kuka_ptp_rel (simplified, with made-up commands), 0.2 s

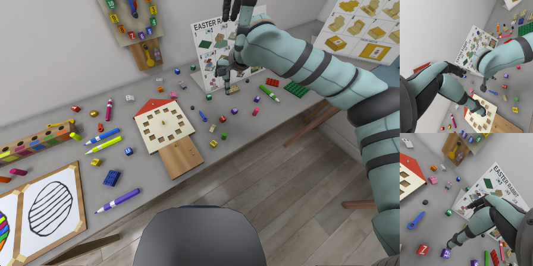R joints 85 49 -53 102 85 -93 76, 600 -79 912, 0 0 -100, 94 34 0, 60, tips 13 -11 103, 13 87 104, 5 37 62. L joints 154 40 -91 95 -107 99 -124, 458 -57 1138, 0 0 -100, -100 0 0, 81, tips 13 10 103, 18 -89 104, 3 -90 105. Torso joints 146. Base. Head 0 45. Camera 205 -1 1238, 50 0 -87, 0 -100 0

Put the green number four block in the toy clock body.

R: PTP_REL {A1 -0.41, A2 -1.49, A3 -0.41, A4 -2.22, A5 -1.40, A6 1.09, A7 -1.97}
R: GRIP(49.9)
R: SET_thumb({thumb_x 0.1, thumb_y 8.2, thumb_z 0.9})
R: SET_index({index_x 0.1, index_y -9.1, index_z 1.2})
